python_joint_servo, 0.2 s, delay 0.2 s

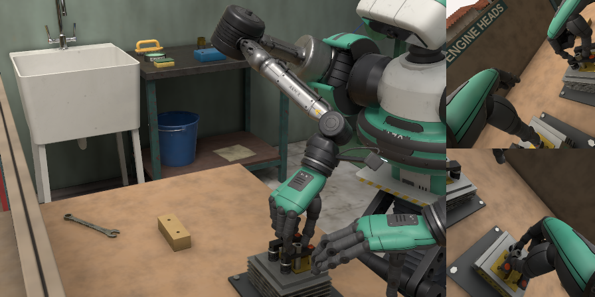R joints 127 20 -116 121 66 -71 107, 444 18 912, 0 0 -100, 100 0 0, 10, tips 15 29 125, 15 65 126, 6 44 74, -10 40 66, -21 39 59. L joints 28 35 3 119 72 -81 -25, 503 189 965, 24 -26 -94, -57 75 -35, 96, tips 15 12 123, 21 -106 124, 4 -106 125, -13 -107 122, -28 -104 102. Torso joints 206. Base. Camera 1060 577 1441, -58 -72 -38, -78 63 -2
right.servo_j([2.223, 0.355, -2.018, 2.111, 1.156, -1.236, 1.866])
right.gripper.move(0.010)
right.move_thumb(0.015, 0.029, 0.125)
right.move_index(0.015, 0.065, 0.126)
right.move_middle(0.006, 0.044, 0.074)
right.move_ring(-0.010, 0.040, 0.066)
right.move_little(-0.021, 0.039, 0.059)
left.servo_j([0.494, 0.611, 0.054, 2.084, 1.263, -1.412, -0.436])
left.gripper.move(0.096)
left.move_thumb(0.015, 0.012, 0.123)
left.move_index(0.021, -0.106, 0.124)
left.move_middle(0.004, -0.106, 0.125)
left.move_ring(-0.013, -0.107, 0.122)
left.move_little(-0.028, -0.104, 0.102)
torso.move(0.206)
base.move(0.000, 0.000, 0.000)

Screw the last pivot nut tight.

right.servo_j([2.221, 0.366, -2.017, 2.115, 1.149, -1.222, 1.839])
right.gripper.move(0.000)
right.move_thumb(0.015, 0.032, 0.124)
right.move_index(0.016, 0.055, 0.126)
